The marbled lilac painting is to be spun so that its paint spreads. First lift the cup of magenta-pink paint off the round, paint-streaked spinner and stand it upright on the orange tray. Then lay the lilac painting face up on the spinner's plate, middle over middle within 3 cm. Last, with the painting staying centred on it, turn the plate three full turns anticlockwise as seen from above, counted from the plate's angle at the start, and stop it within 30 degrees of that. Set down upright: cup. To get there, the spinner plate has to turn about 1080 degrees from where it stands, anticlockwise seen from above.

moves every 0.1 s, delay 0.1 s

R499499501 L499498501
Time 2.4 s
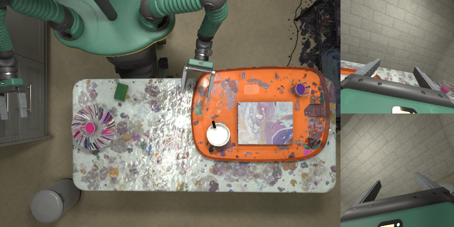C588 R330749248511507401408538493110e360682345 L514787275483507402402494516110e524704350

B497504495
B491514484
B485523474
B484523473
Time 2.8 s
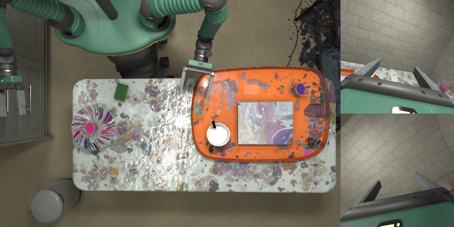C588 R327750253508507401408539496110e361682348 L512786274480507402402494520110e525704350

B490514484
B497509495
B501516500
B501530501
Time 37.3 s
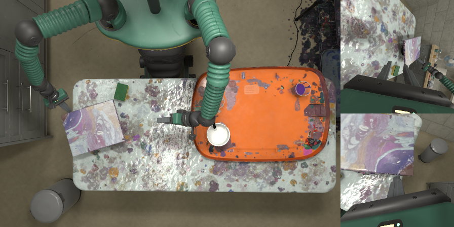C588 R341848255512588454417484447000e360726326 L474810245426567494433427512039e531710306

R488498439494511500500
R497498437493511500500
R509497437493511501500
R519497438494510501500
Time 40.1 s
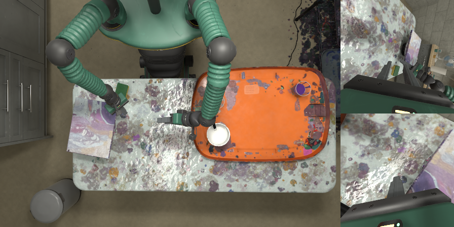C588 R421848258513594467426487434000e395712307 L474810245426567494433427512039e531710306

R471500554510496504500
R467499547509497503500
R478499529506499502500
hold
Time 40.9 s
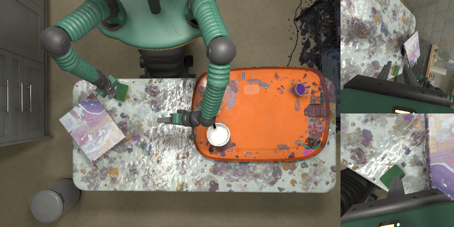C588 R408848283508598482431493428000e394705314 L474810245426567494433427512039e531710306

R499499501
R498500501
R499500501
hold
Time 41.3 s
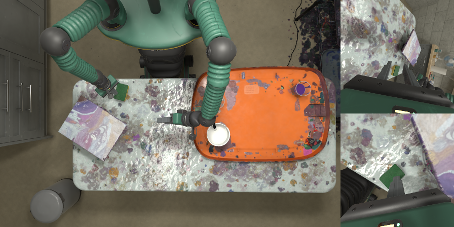C588 R407848283508598483430493429000e394705314 L474810245426567494433427512039e531710306

hold
R484498506
R465498510498499499500
R447499507496499498500
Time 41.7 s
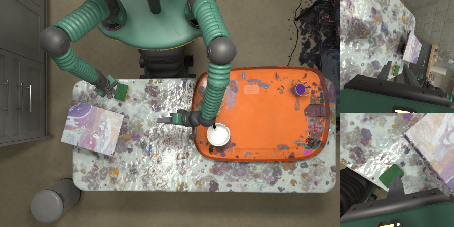C588 R405848283508598483430493429000e392705315 L475810245426567494433427512039e531710306

R434499501494501497500
R429499491492502496500
R431498480490503495500
R437498471489506495500e459527531
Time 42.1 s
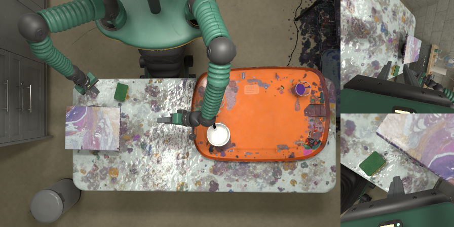C588 R378848283512596474430490430000e371710329 L474810245426567494433427512039e531710306

R444498465489507496500e468529521
R451498465492508498500e479526507
R458497467494508499500e488522496
R468497469495507499500e494518491
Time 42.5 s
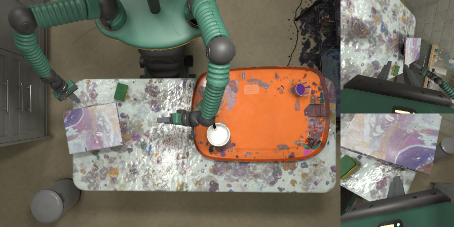C588 R353848269515591461423486438000e357721337 L474810245426567494433427512039e531710306

R478498471496506500500e497516488
R485498476497505500500e499513489
R488497479498504500500e500511490
R491498480498504500500e501510490
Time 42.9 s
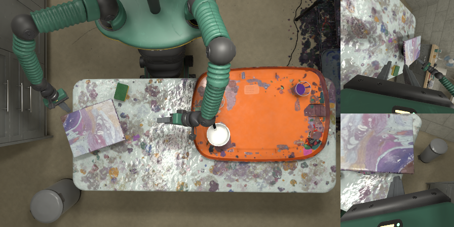C588 R341848257513588455418484446000e355727333 L474810245426567494433427512039e531710306

R492498479497505500500
R492498477497505500500
R491497474497505500500
R492498469497506500500
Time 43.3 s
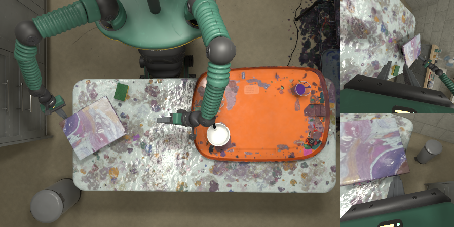C588 R337848247510587451414483452000e356732329 L474810245426567494433427512039e531710306

R494498464496507500500
R498498459496507500500
R503497455496507501500
R511497451495508501500
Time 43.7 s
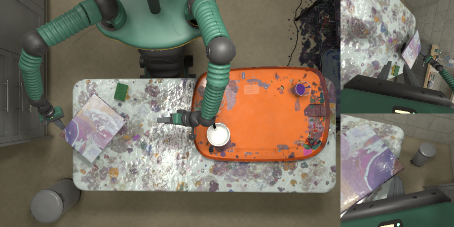C588 R334848232506584446410482461000e359739320 L474810245426567494433427512039e531710306

R518497448495508500500
R528498448496507500500
R537497450496507501500
R544497456496506501500
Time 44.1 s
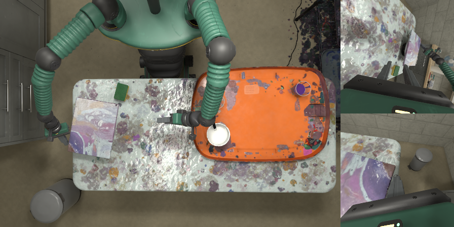C588 R341848209501581441406481472000e369746306 L474810245426567494433427512039e531710306

R547497462497504501500
R551498470
R555498477
R559498486500499501500
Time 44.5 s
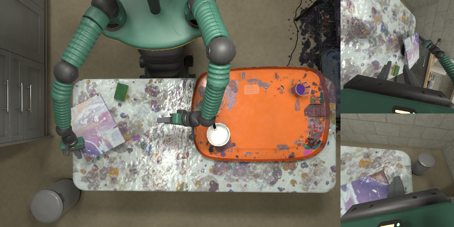C588 R361848192497579439405479478000e385749295 L474810245426567494433427512039e531710306

R562498496502497500500
R562497507503495500500
R561498517503494500500
R558498529504493500500
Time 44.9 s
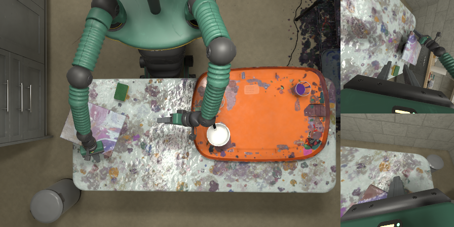C588 R387848189499580440406479474000e400743290 L474810245426567494433427512039e531710306

R554499538505491500500
R546499546505490500500
R539499553506490500500
R529499559506489501500
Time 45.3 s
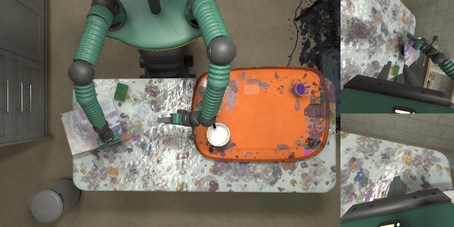C588 R410848205505584445410481461000e405731293 L475810245426567494433427512039e531710306

R521499561506489501500
R511499563507489501500
R502500564507489501500
R491500563506490501500e475485519
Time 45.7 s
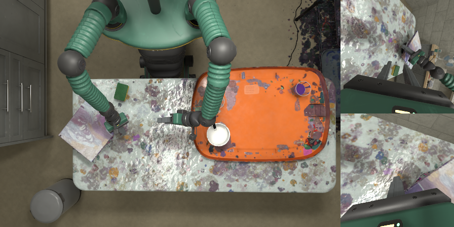C588 R420848230511588454417483446000e400720300 L475810245426567494433427512039e531710306

R482500561505491501500e472487521
R472499557505492501500
R465499552504493501500
R456499544503495500500
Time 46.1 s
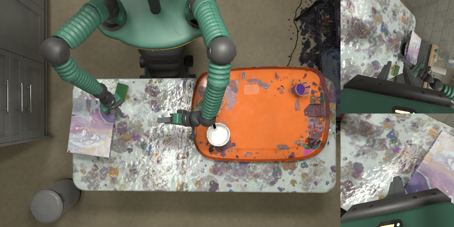C588 R413848256515591462426485435000e388713309 L475810245426567494433427512039e531710306

R451499535502496500500
R448499526
R447499518
R449499510500501500500
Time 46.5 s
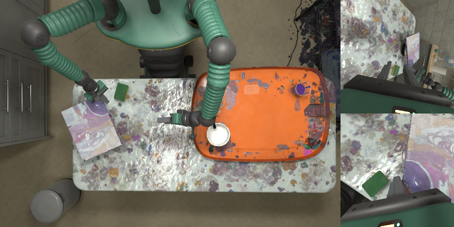C588 R393848271516592465430486430000e371713324 L474810245426567494433427512039e531710306

R453499505500502500500
R457499500499503499500
R459498495498504499500
R462498491498504500500
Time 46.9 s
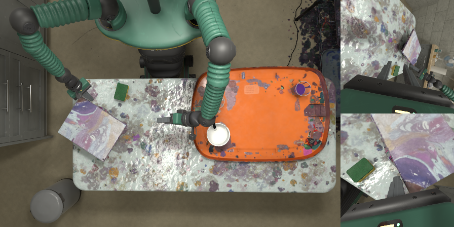C588 R372848274516592464428486432000e360717336 L474810245426567494433427512039e531710306

R465498487498505500500
R469498483497505499500
R473498481497505499500
R476498480497505500500
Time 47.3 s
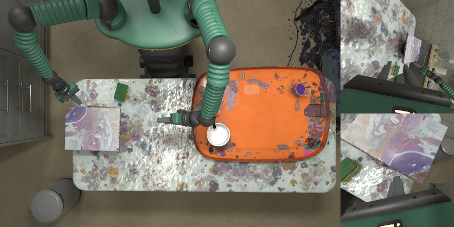C588 R356848268515591460424486437000e355722339 L474810245426567494433427512039e531710306

R480498479497505500500e495514495
R483498479497505500500e496513494
R486497480498505500500e498511492
R489497481498505500500e500509491
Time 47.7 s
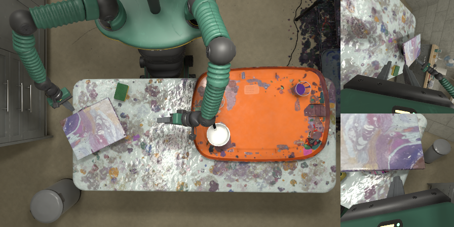C588 R347848258513589456419484443000e353728337 L474810245426567494433427512039e531710306

R492498482498504500500
R493498485498503500500
R495498487498503500500
R497498488498503500500
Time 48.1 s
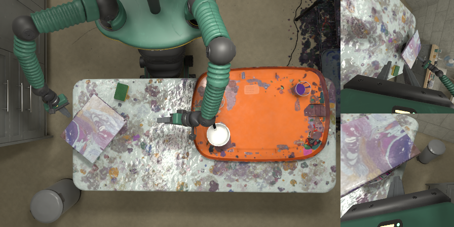C588 R342848250511588453416484449000e353732334 L474810245426567494433427512039e531710306

R498498490498502500500
R498498493
R499498494499501501500
R500498495499502501500
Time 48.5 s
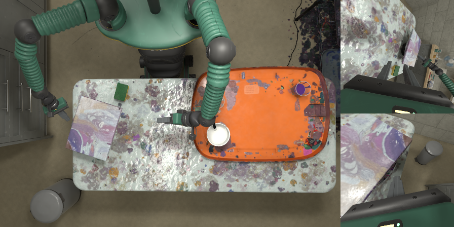C588 R341848246510587451414483451000e353734332 L474810245426567494433427512039e531710306

R500497497
hold
hold
hold
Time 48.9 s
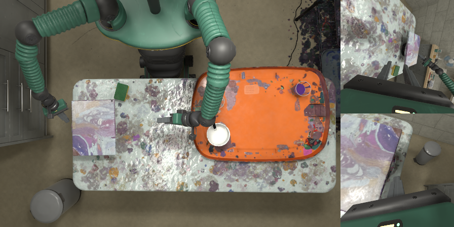C588 R340848244509586450414482453000e354734330 L474810245426567494433427512039e531710306

hold
hold
R502498501
hold
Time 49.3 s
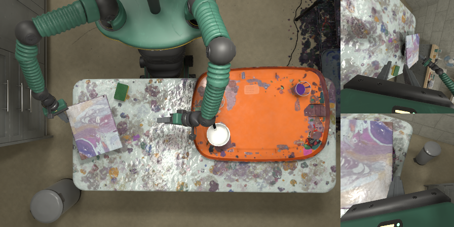C588 R340848244509586450414482453000e354734330 L474810245426567494433427512039e531710306

R502498501
hold
hold
R496485499
R490471497
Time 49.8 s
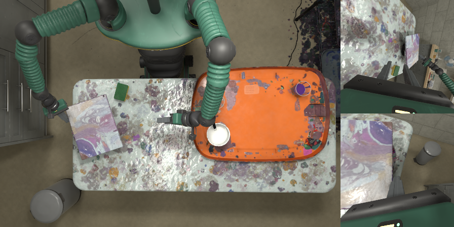C588 R340847244509586450414482453000e354734330 L474810245426567494433427512039e531710306

R489461497
R492460498
R496473500
R499489501
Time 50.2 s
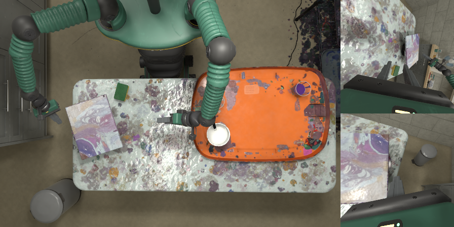C588 R336832242509586450414482453000e357726332 L474810245426567494433427512039e531710306

hold
hold
hold
hold
R500483510500500500540 L501498501500500500540
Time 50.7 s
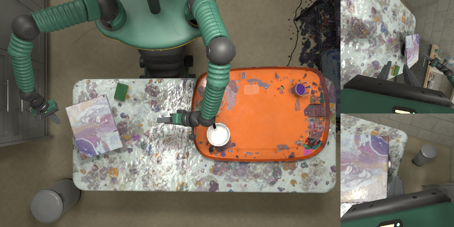C588 R336831242509586450414482453000e357725332 L474810245426567494433427512039e531710306

R499467519500500500540 L501498501500500500540
R498460523500500500540 L501498502500500500540
R499463521500500499540e506479522 L501498502500500500540
R499477513500500500540 L501499501500500500532
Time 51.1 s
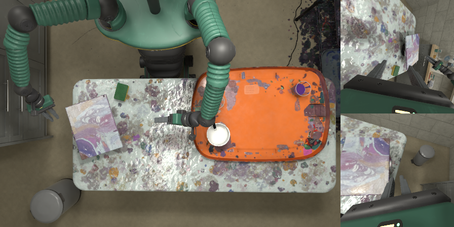C588 R335821248509586450413482453026e359716339 L474810245426567494433427511078e531710306

R500491505500500500540
R501498500500500499540
R501498500500500500540
R501498501500500500526
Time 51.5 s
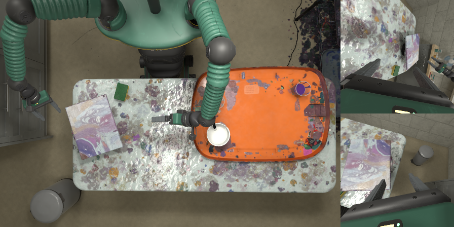C588 R335815251509586450413482454084e360713343 L474810245426567494433427511110e531711306

hold
hold
L502498501
hold
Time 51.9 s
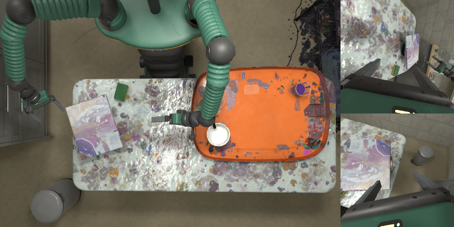C588 R334815252509586450413482454110e360713343 L474810245426567494433427511110e531711306

L502499502
hold
hold
hold
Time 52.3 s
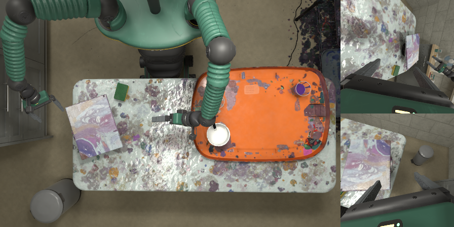C588 R334815251509586450413482454110e360713343 L475810245426567494433427511110e531710306

hold
hold
hold
hold
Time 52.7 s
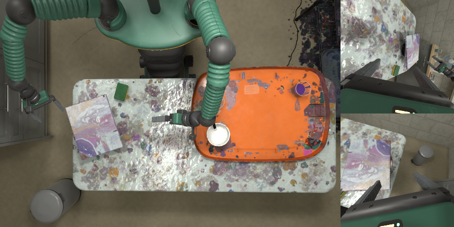C588 R334815251509586450413482454110e360713343 L475810245426567494433427511110e531710306

hold
hold
hold
hold
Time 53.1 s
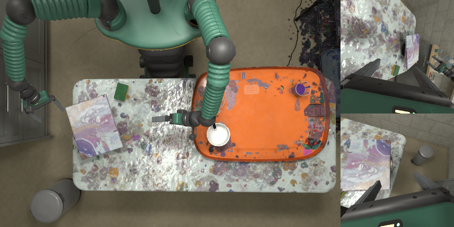C588 R335815251509586450413482454110e360713343 L475810245426567494433427511110e531710306

done
